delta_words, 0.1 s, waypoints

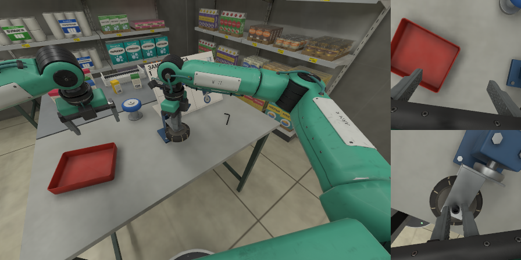R -71 376 433, -1 100 -1, 34 2 94, 19. L -327 325 373, -15 97 21, 83 1 56, 110. Base. Camera 1376, 0 69 73, 100 0 0

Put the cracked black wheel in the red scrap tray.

R right 0 cw 11 L right 0 tipaway 0 B500500500
